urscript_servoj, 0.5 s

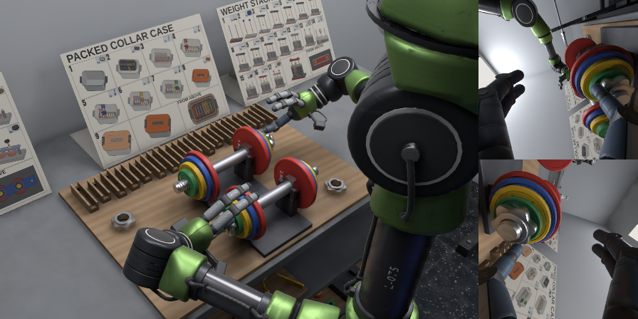R joints 15 21 69 54 -83 -114, 623 -133 159, 10 100 1, -38 3 92, 104, tips 0 -63 145, 12 58 146, -12 58 147. L joints 26 -9 108 55 -97 -114, 419 138 175, 9 -100 1, 40 3 -91, 99, tips 0 59 146, 12 -58 147, -12 -58 147. Torso joints 649. Base. Camera -108 629 870, 57 -53 -62, -66 -75 4
servoj([0.2617, 0.3598, 1.2036, 0.9405, -1.4471, -1.9886]) # right
rq_move(45) # right
set_thumb([0.000, -0.063, 0.145]) # right
set_index([0.012, 0.058, 0.146]) # right
set_middle([-0.012, 0.058, 0.147]) # right
servoj([0.4457, -0.1629, 1.8839, 0.9569, -1.6844, -1.9896]) # left
rq_move(54) # left
set_thumb([0.000, 0.059, 0.146]) # left
set_index([0.012, -0.058, 0.147]) # left
set_middle([-0.012, -0.058, 0.147]) # left
set_torso([0.649])
set_base([0.000, 0.000, 0.0000])

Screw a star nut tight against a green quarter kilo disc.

servoj([0.2699, 0.3059, 1.3760, 0.9279, -1.5265, -1.8930]) # right
rq_move(52) # right
set_thumb([0.000, -0.060, 0.146]) # right
set_middle([-0.012, 0.058, 0.146]) # right
servoj([0.5598, -0.0975, 1.8609, 0.9617, -1.8179, -2.0062]) # left
rq_move(27) # left
set_thumb([0.000, 0.070, 0.143]) # left
set_middle([-0.012, -0.058, 0.146]) # left
